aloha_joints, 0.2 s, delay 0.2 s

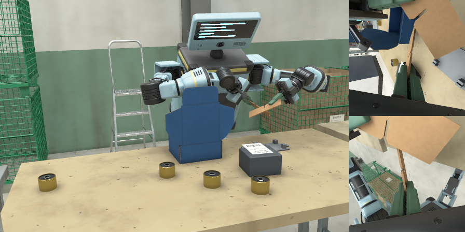R joints 116 31 -79 112 -58 56 63, 382 49 185, -31 72 -62, 5 -63 -77, 2. L joints 103 56 -66 116 -69 47 -125, 491 100 190, 17 -85 -50, 3 51 -86, 3. Torso joints 388. Base. Camera 1756 -707 501, -93 27 -24, 28 96 -3
[1.795, 0.985, -1.158, 2.032, -1.198, 0.829, -2.190, 0.02, 2.024, 0.535, -1.384, 1.951, -1.019, 0.981, 1.092, 0.02, 0.388, 0.000, 0.000, 0.000]

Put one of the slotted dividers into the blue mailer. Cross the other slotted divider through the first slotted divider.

[1.732, 0.980, -1.105, 2.080, -1.210, 0.793, -2.465, 0.00, 2.030, 0.529, -1.424, 1.907, -0.954, 0.889, 1.277, 0.00, 0.387, 0.000, 0.000, 0.000]
